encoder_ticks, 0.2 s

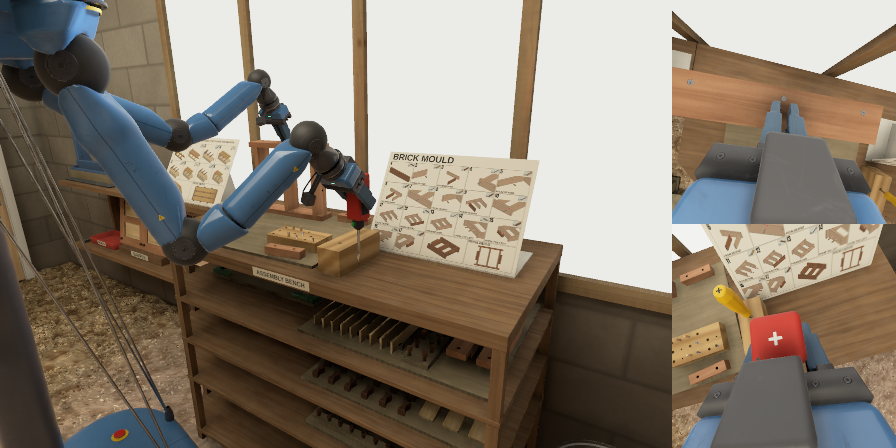R joints 30 17 116 24 -93 -25, 582 -407 200, 70 6 -71, 8 -100 0, 46. L joints -7 57 67 -11 -95 18, 794 172 292, 50 13 -86, 25 -97 0, 12. Torso joints 642. Base. Camera -122 -1107 455, 63 71 -30, 74 -67 -3
2394,2244,3362,2319,988,1767,46,1972,2695,2808,1928,972,2251,12,642,0,0,2048

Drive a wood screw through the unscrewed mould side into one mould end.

2387,2249,3353,2313,991,1769,37,1975,2686,2761,1932,1008,2258,12,641,0,0,2048
